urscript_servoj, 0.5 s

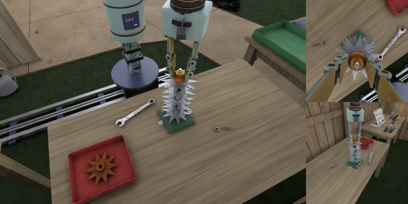R joints 4 47 77 0 56 -138, 950 -63 294, 0 0 -100, -72 -69 0, 44. Torso joints 164. Camera 1362 -327 741, -58 21 -79, 39 92 -4
servoj([0.0685, 0.8276, 1.3402, 0.0020, 0.9753, -2.4027])
rq_move(191)
set_torso([0.164])

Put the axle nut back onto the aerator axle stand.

rq_move(156)
